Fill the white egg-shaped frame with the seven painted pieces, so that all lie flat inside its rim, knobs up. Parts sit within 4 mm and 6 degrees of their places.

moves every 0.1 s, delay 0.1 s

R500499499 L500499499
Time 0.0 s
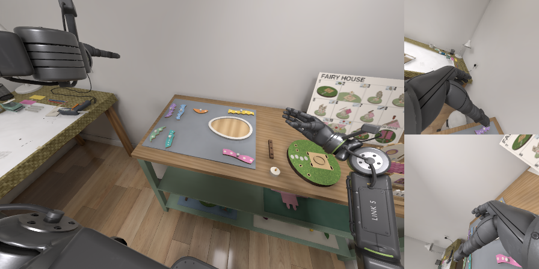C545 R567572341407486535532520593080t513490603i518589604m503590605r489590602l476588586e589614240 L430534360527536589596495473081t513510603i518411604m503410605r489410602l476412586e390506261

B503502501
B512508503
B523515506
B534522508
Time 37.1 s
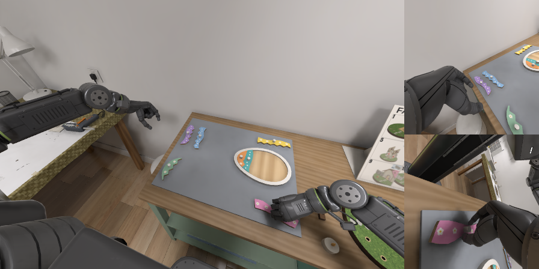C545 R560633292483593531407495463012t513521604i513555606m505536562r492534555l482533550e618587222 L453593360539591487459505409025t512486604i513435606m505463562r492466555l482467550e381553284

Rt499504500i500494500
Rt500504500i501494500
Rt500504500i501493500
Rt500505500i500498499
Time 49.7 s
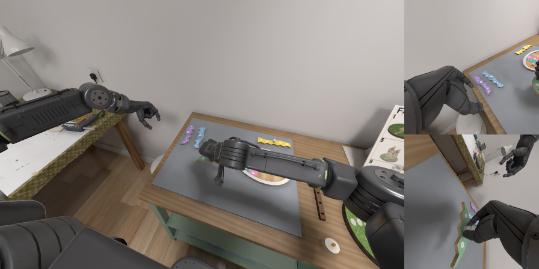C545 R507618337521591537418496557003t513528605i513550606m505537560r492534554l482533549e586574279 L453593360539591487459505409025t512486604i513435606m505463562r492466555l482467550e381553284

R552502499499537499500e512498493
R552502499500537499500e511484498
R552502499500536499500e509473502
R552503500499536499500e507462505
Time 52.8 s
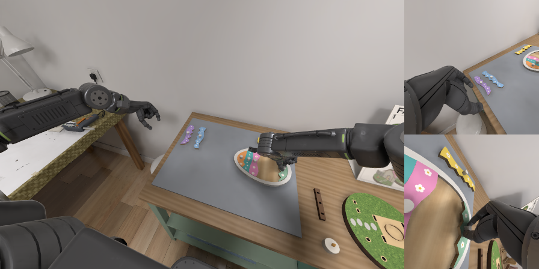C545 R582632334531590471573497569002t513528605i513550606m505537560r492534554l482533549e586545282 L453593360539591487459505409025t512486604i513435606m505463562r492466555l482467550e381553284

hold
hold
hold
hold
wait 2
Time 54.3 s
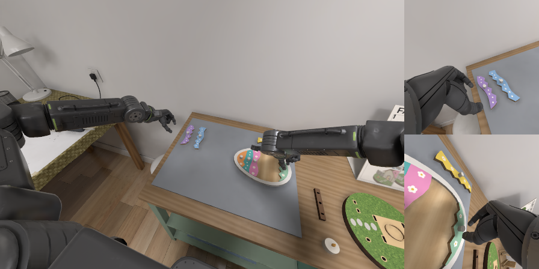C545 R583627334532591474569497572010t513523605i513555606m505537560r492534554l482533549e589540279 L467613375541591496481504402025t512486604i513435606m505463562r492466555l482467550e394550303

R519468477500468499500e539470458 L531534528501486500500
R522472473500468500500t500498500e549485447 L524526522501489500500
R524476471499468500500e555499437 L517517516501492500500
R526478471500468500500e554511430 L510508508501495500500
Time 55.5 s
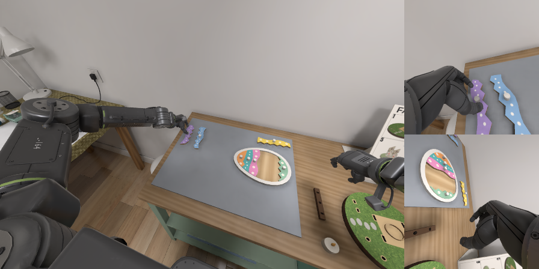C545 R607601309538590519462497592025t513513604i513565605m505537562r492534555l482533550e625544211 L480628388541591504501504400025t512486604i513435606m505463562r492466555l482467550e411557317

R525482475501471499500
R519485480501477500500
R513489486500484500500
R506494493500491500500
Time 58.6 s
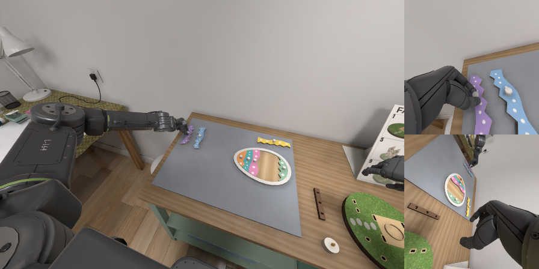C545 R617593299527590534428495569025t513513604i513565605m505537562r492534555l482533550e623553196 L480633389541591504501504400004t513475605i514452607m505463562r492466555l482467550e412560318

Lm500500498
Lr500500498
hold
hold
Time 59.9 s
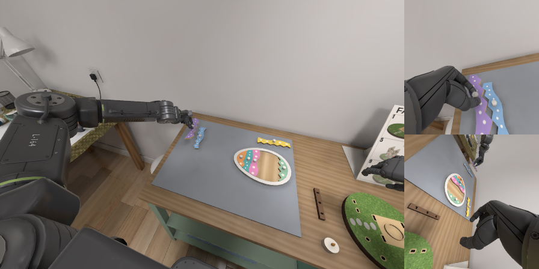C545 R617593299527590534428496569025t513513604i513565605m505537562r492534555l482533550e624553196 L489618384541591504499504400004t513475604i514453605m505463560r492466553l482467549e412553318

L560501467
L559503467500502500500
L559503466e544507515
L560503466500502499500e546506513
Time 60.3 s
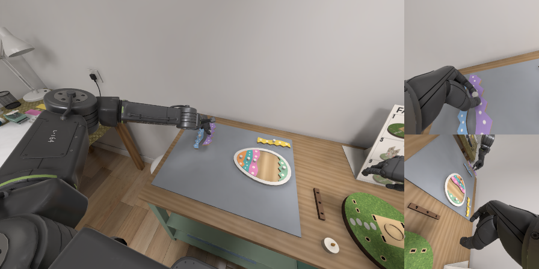C545 R617593299527590534428496569025t513513604i513565605m505537562r492534555l482533550e623553196 L509618373540591503498504400004t513475604i514453605m505463560r492466553l482467549e423555323

L560503466e549507511
L560503467499502499500e553506509
Re500501502 L559503467
L559503467500502500500
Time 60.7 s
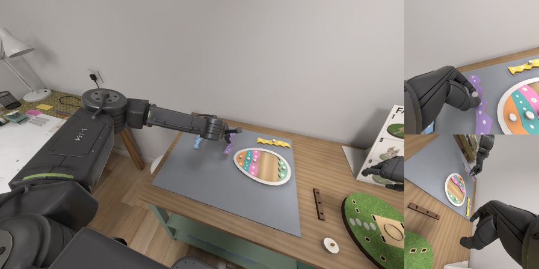C545 R617594299527590534428496569025t513513604i513565605m505537562r492534555l482533550e623553196 L528619363541591502496504400004t513475604i514453605m505463560r492466553l482467549e440557327

L559502467500502500500
L559504466
L559503467500502500500e559512490
L556504468e556508487
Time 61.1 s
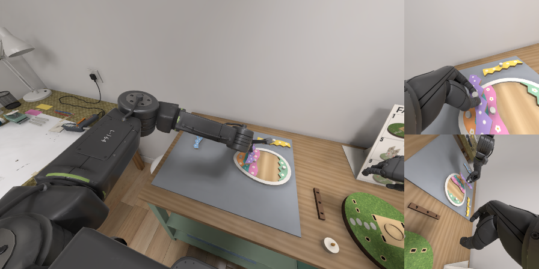C545 R617593299527590534428496569025t513513604i513565605m505537562r492534555l482533550e623553196 L552621350540591500494503400004t513475604i514453605m505463560r492466553l482467549e459560327

L551504471
L539506477500501499500
L526505485
L513503492
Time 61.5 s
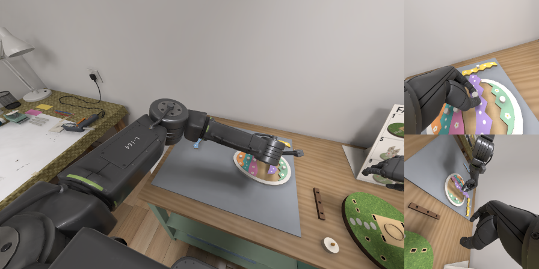C545 R616593299527590534428495569025t513513604i513565605m505537562r492534555l482533550e623553196 L568622341540592500492503400004t513475604i514453605m505463560r492466553l482467549e477563323

hold
hold
hold
hold
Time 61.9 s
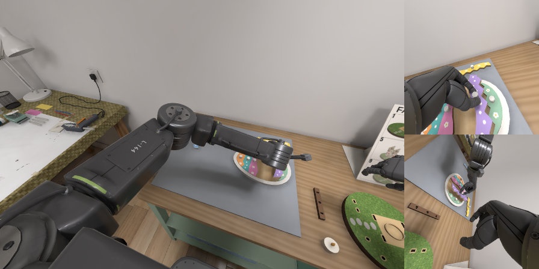C545 R616593299527590534428495569025t513513604i513565605m505537562r492534555l482533550e623553196 L574623338541591499492503400004t513475604i514453605m505463560r492466553l482467549e480564321

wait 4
L498499500
hold
hold
L498499499
hold
hold
hold
L497508500498501500500
L496516501496501500500
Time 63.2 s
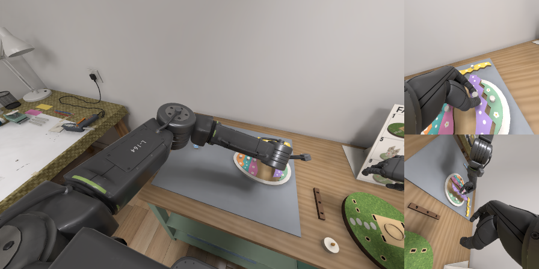C545 R616593299527590534428495569025t513513604i513565605m505537562r492534555l482533550e623553196 L573623338541591499492503400004t513475604i514453605m505463560r492466553l482467549e480564321

L496521501
L498519500e502509497
L500513499499500500500
L503507498
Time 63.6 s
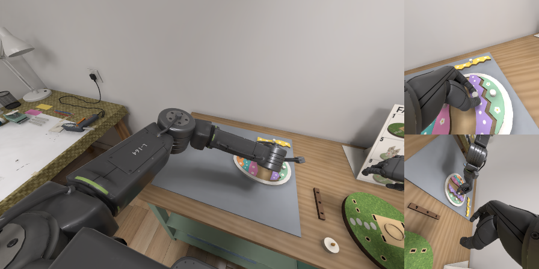C545 R616593299527590534428495569025t513513604i513565605m505537562r492534555l482533550e623553196 L573630338541591496491499400004t513475604i514453605m505463560r492466553l482467549e480568321

L503503498
L503501498
hold
hold
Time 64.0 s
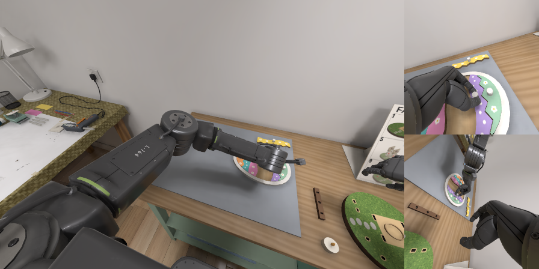C545 R616593299527590534428495569025t513513604i513565605m505537562r492534555l482533550e623553196 L574632338541591495491499400004t513475604i514453605m505463560r492466553l482467549e481569320

hold
hold
L499499499
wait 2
Lt500499500i500501500
Lt501500500i500501500
Lt500501500i500499500
L499497499500500501500t500502500i500498500
L499489499t500503500i500498500
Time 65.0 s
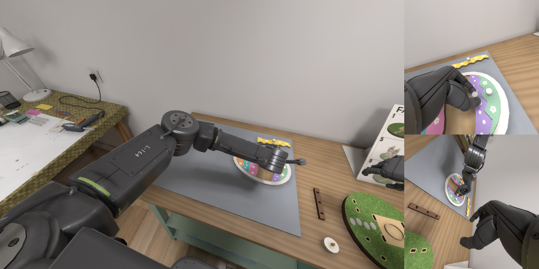C545 R616593299527590534428495569025t513513604i513565605m505537562r492534555l482533550e623553196 L574632337541591495491499400006t513476604i513452606m505463560r492466553l482467549e482569320

L497479501500499502500t500503500i500497500
L485470508501496506500t500508500i499489500m500500501r500500501
L471467516502492511500t500511500i499485500l500500501e490472508
L457475524502490515500t500508500m500500502r500500502e486475509
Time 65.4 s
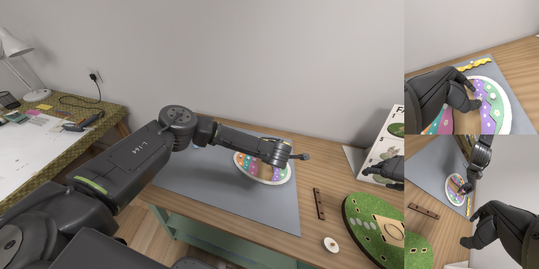C545 R616593299527590534428495569025t513513604i513565605m505537562r492534555l482533550e623553196 L573626338538593496492499400012t512480604i513447606m505463560r492466554l482467549e481565321

L449488528501489517500t500502500e485474508
L444497531500488517500e486474507
Re500499502 L442501533500488517500e488471505
L442502533499488518500e490474503
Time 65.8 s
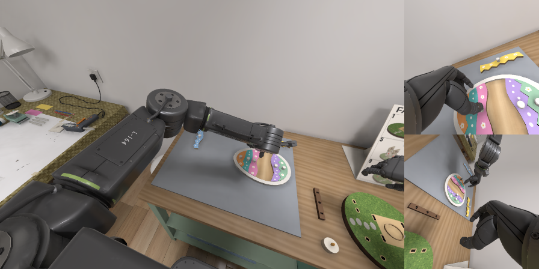C545 R616593299527590534428495569025t513513604i513565605m505537562r492534555l482533550e623553196 L554621349518598502507500400025t512487604i512435606m505463562r492466555l482467550e475556324

L442503533499489518500e492478502
L442503533498489518500e492485502
L442503534498488517500e492491502
L442503534497488517500
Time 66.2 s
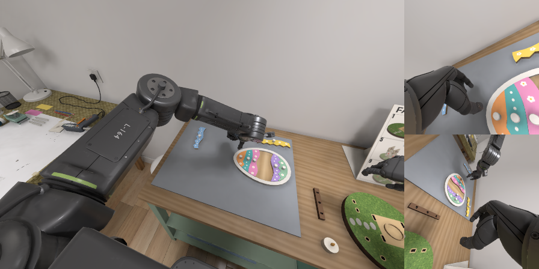C545 R616593299527590535428495569025t513513604i513565605m505537562r492534555l482533550e623553196 L537622359500600502518502402024t512486604i512435606m505463562r492466555l482467550e471548325

L443503534497489517500
L442504533496489517500
L443505533496489517500e499507501
L446506531496490516500e504505499
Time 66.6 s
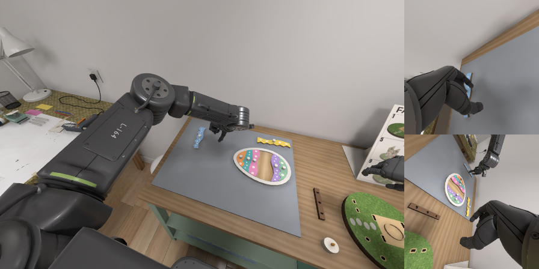C545 R616593299527590534428495569025t513513604i513565605m505537562r492534555l482533550e623553196 L516624371480598496531503405024t512486604i512435606m505463562r492466555l482467550e467548326

L451507528496491514500e507506498
L462508521497493511500e508512499
L474508514498495508500e508514499
L486506507e507511499
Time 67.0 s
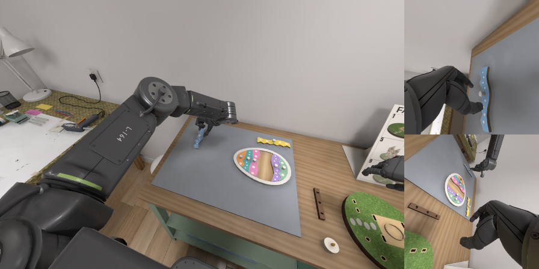C545 R617593299527590534428495569025t513513604i513565605m505537562r492534555l482533550e623553196 L498626382463592487542504409024t512486604i512435606m505463562r492466555l482467550e468550326

Le505505499
hold
L499500499
hold
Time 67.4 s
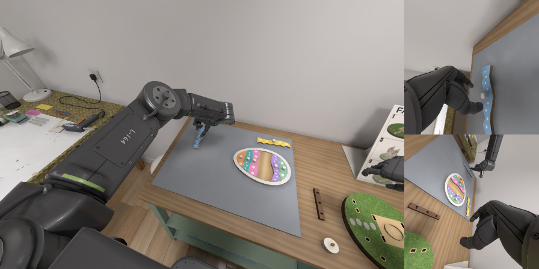C545 R616593299527590535428495569025t513513604i513565605m505537562r492534555l482533550e623553196 L496628383461591486543505410024t512486604i512435606m505463562r492466555l482467550e470553326

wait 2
L499506499t500494500i500506500
L499512499
L499515499t500494500i500506500
L499512499t500495500i500507500
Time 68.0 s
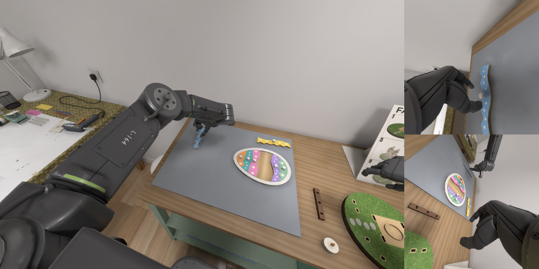C545 R616593299527590534428495569025t513513604i513565605m505537562r492534555l482533550e623553196 L496630383461591486543505410018t513482605i512440606m505463562r492466555l482467550e470554325

L498508499t500496500i500507500
L498504499t500496500i501507500
Lt500496500i501507500
Lt500496500i501507500
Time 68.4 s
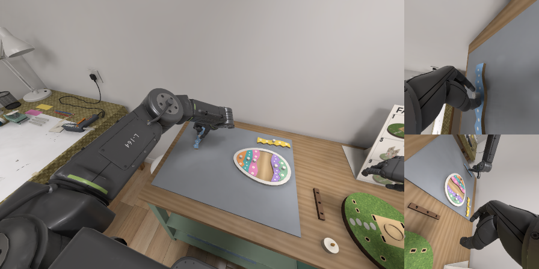C545 R616593299527590534428495569025t513513604i513565605m505537562r492534555l482533550e623553196 L496634383461591486543505410009t513477605i513447606m505463562r492466555l482467550e471557325

L499500499t500495500i501507500
Lt500495500i500504500
Lt501497499i501505498m500500499
Lr500500499l500500499
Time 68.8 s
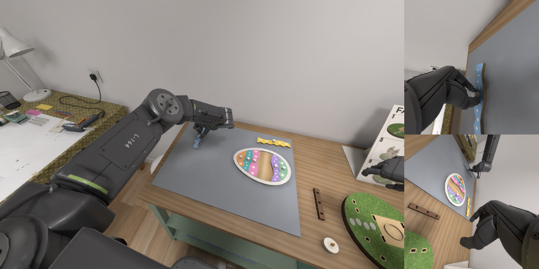C545 R616593299527590534428495569025t513513604i513565605m505537562r492534555l482533550e623553196 L496634383461591486543505410004t512474605i513452607m505463562r492466555l482467550e471557325

Li501504498m500500498r500500498
Li500502499
hold
hold
hold
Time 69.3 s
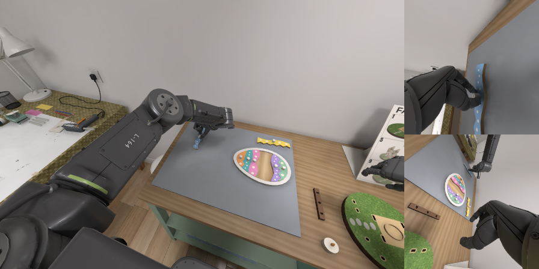C545 R616593299527590534428495569025t513513604i513565605m505537562r492534555l482533550e623553196 L496634383461591486543505410004t512476605i514455606m505463560r492466554l482467549e471557325

L499495499
L499490499
L499479499500504500500
L500469498500509500500
L503463496500518500500e481464503
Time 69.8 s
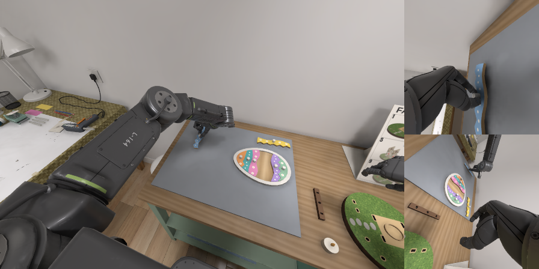C545 R616593299527590534428495569025t513513604i513565605m505537562r492534555l482533550e623553196 L496631383461591487542505409005t512476605i514455606m505463560r492466554l482467549e470554325

L507462493500526500500e478459501
L513465488500532499500e477459499
L518470484500534499500e478464497
L522475482499534498500e480471496
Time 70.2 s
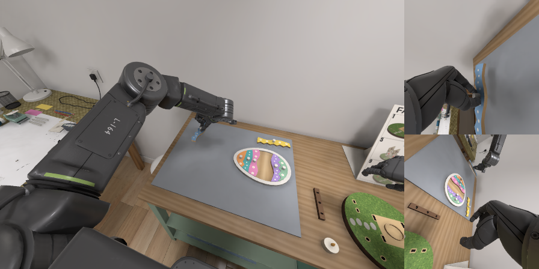C545 R616593299527590534428495569025t513513604i513565605m505537562r492534555l482533550e623553196 L498619382459591496521505402005t512476605i514455606m505463560r492466554l482467549e462540326

L523479481499534498500e478482498
L524483481499534498500e473494500
L524485481499534497500e470503502
L524487482498534496500e471504501
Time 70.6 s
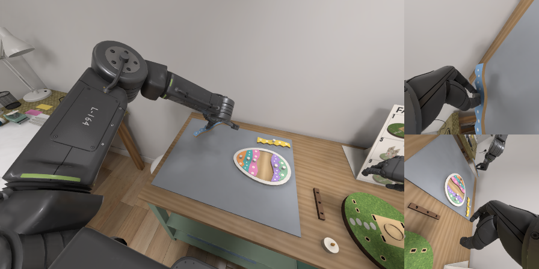C545 R617593299527590534428495569025t513513604i513565605m505537562r492534555l482533550e623553196 L507610376463592515474505403005t512476605i514455606m505463560r492466554l482467549e454533325

L524488482498534495500
L524490482497534495500
L524492482496534495500
L524495483496534496500e490499499
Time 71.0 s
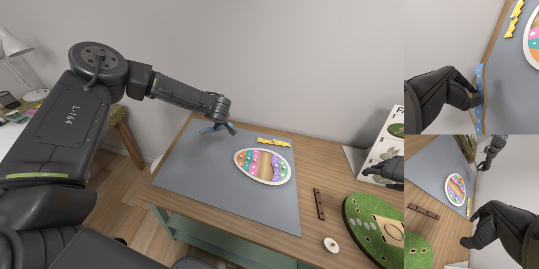C545 R617593299527590534428495569025t513513604i513565605m505537562r492534555l482533550e623553196 L515606370474593524442505419005t512477605i514455606m505463560r492466554l482467549e445533325

L523498483495534496500
L523501484495534497500e496506501
L523503484495534497500e501511503
L524506484496534498500
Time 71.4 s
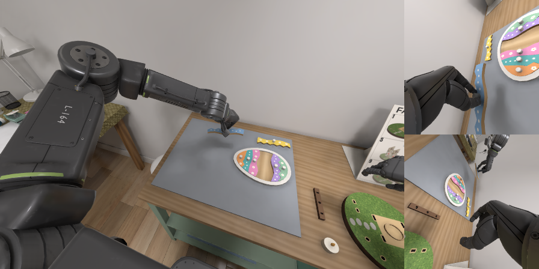C545 R617593299527590534428495569025t513513604i513565605m505537562r492534555l482533550e623553196 L525605364490596527412504453005t512477605i514455606m505463560r492466554l482467549e442533325

L524509484497533498500
L525511484498533498500
L525513484499534498500
L525515483501535498500
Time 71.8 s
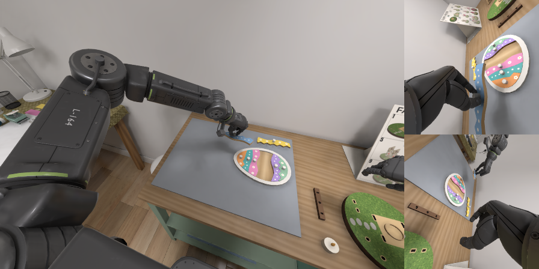C545 R617593299527590534428495569025t513513604i513565605m505537562r492534555l482533550e623553196 L534608358501597525400504491005t512477605i514455606m505463560r492466554l482467549e445537326

L524516483503535498500
L524517482505534498500
L524516482506534497500
L523516483506534496500e523536497
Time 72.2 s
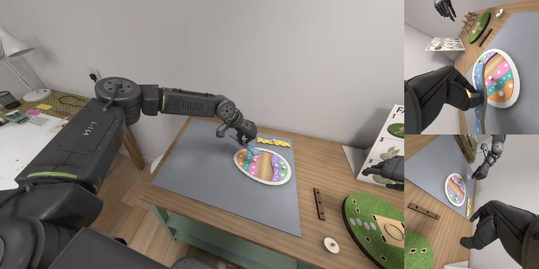C545 R617593299527590534428495569025t513513604i513565605m505537562r492534555l482533550e623553196 L543613353512596524404505527005t512477605i514455606m505463560r492466554l482467549e449552328

L523516483506534495500e527532495
L523515483506534494500e533529494
L523513483506534494500
L522511485504532495500
